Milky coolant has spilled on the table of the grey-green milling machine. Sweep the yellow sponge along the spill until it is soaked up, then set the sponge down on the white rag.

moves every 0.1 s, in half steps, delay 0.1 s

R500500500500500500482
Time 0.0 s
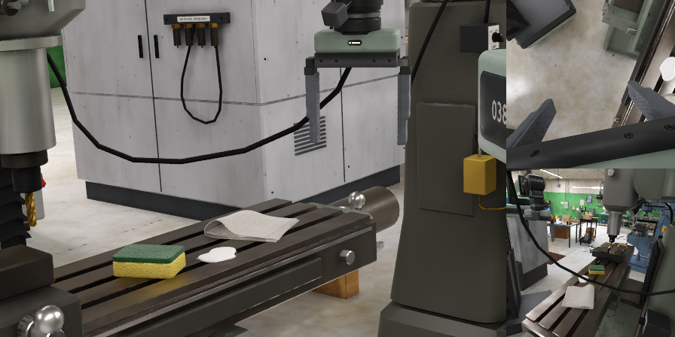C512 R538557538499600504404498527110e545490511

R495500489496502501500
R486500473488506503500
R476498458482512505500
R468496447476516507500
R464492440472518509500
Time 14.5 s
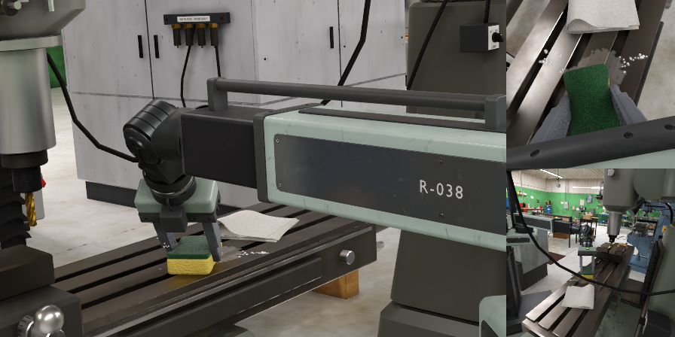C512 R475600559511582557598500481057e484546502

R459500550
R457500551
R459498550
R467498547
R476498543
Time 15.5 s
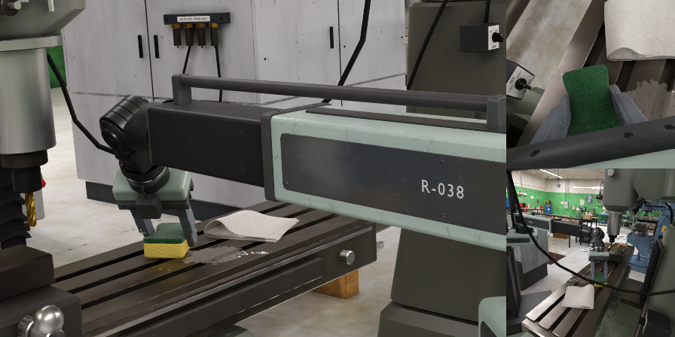C512 R468600578511581557598500481057e476546520

R558498482
R561498475
R562498474
R562500474
R562500474
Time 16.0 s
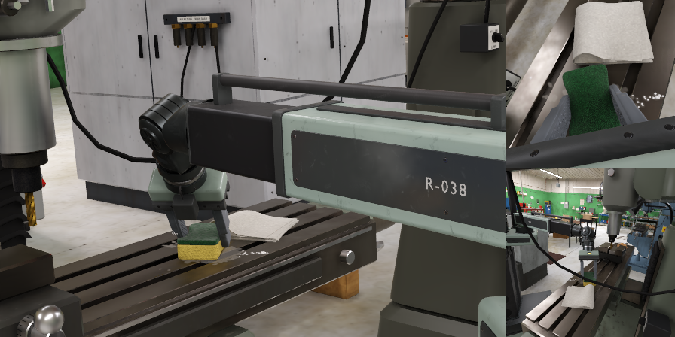C512 R483600572511581557598500481057e490546513

R562500474
R561500475
R553500478
R542500483
R525500490
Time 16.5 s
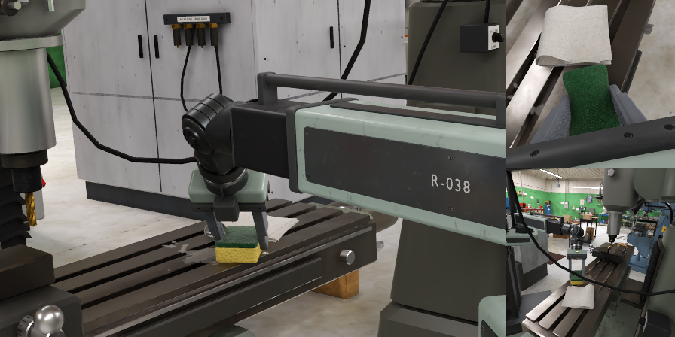C512 R496600566511581557598500481057e503546507

hold
hold
hold
R503482501514500495500
R503462505527500494500
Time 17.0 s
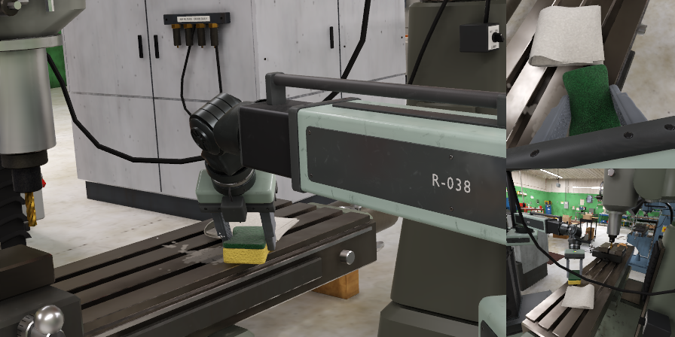C512 R498599566512579560598500481057e504546505

R502446518534500494500
R502442538534500494500
R501458565523500494500
R504478587511500498500
R506492600
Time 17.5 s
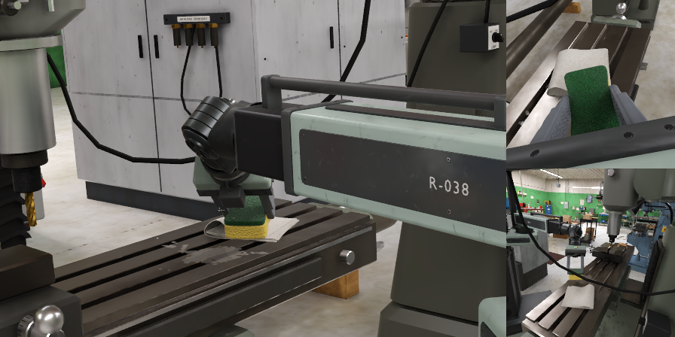C512 R498589579515564576598499481057e502546507

R504500599
R503514590491500501500
R501528577482500502500
R501538550476500504500
R501538523477500506500
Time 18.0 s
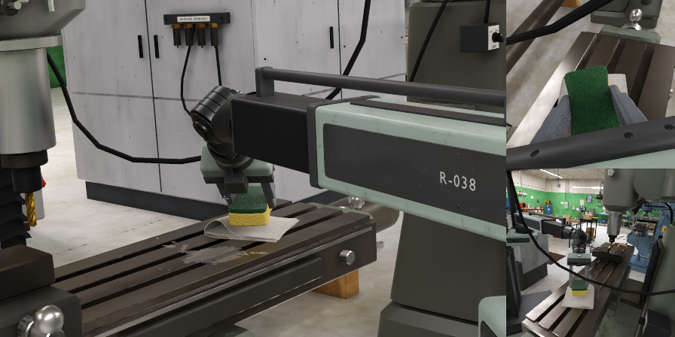C512 R499594600514572568598499481057e501546532

R499524506485500503500
hold
hold
hold
hold
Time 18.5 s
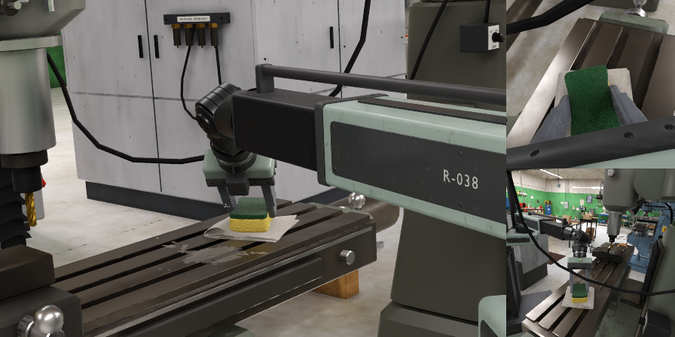C512 R499597601513576563598499481057e502546536

R500500500500500500535
hold
hold
hold
hold
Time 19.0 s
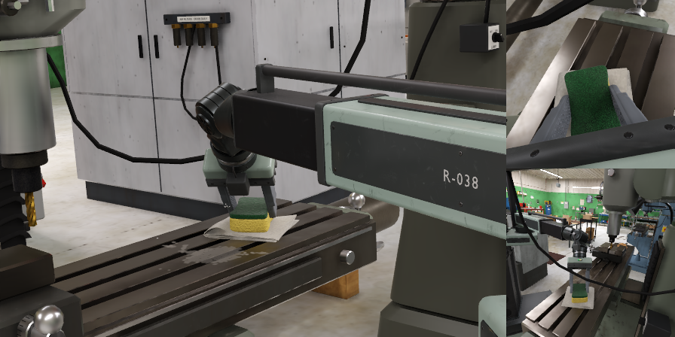C512 R499597601513576563598499481083e502546536

hold
hold
R500488493509500499500
R498470482519500496500
R492454460528500495500
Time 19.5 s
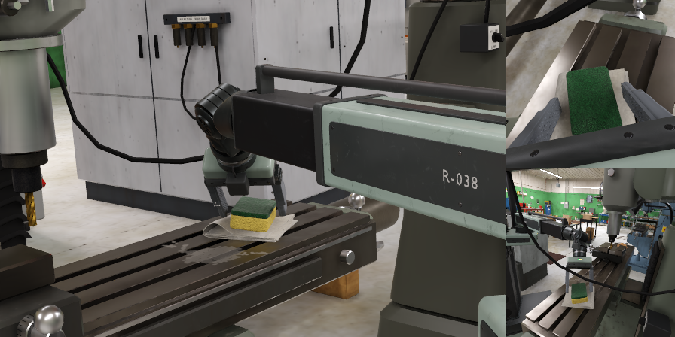C512 R499594599514572568598499481092e501546531

R488448436531500496500
R485454421527500496500
R484466416518500498500
R486478430511500498500
R491486448509500499500
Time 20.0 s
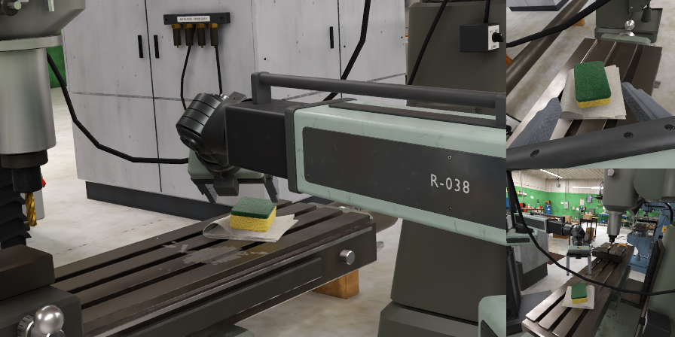C512 R495584580516557581598500481092e499546505

R495492472
hold
hold
hold
hold
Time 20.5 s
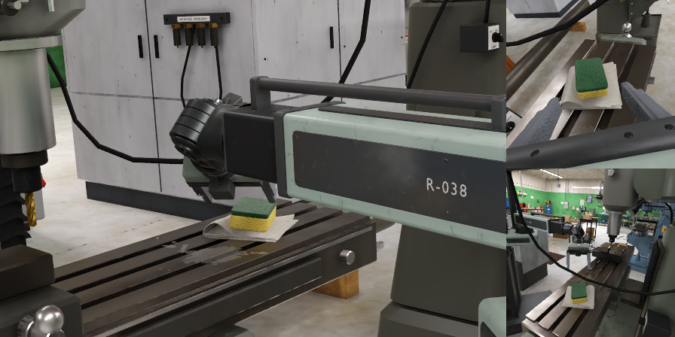C512 R495583577516555582598500481092e499546501

hold
hold
hold
hold
hold
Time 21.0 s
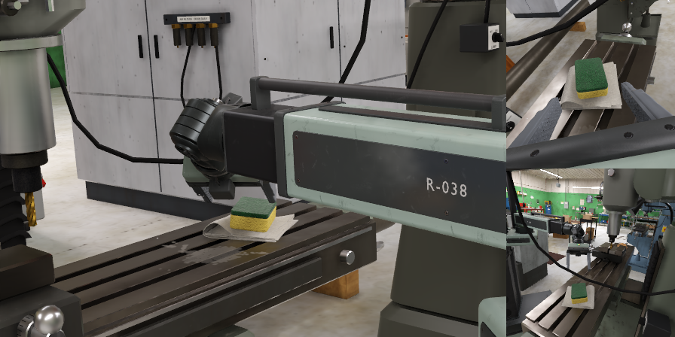C512 R495583577516555582598500481092e499546501

hold
hold
hold
hold
hold
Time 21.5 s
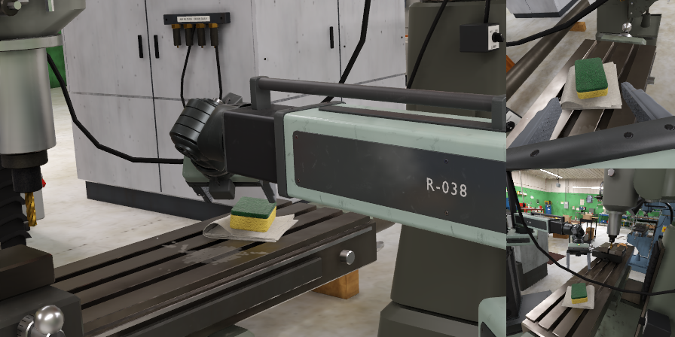C512 R495583577516555582598500481092e499546501

hold
hold
hold
hold
hold
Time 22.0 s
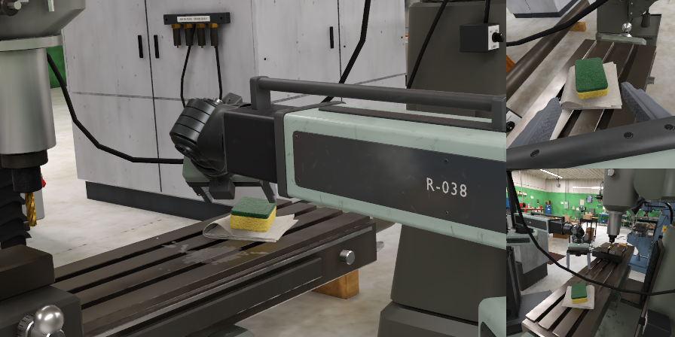C512 R495583577516555582598500481092e499546501

done
